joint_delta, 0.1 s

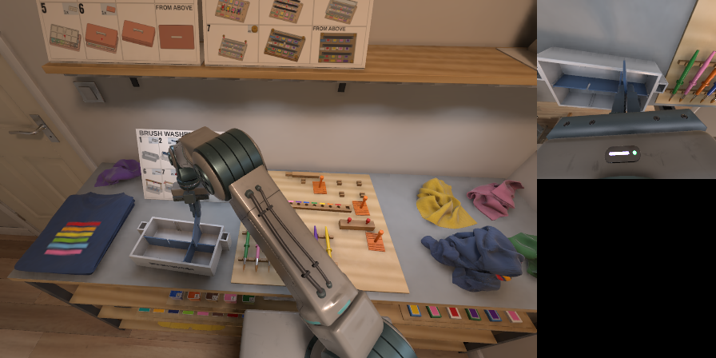R joints -46 53 -5 75 13 64 27, 468 423 139, -22 -2 -97, 14 -99 -1, 3. Torso joints 609. Base. Camera 4 154 801, 69 3 -72, 5 -100 0

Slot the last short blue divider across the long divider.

R463545499419530528608497 B500500500
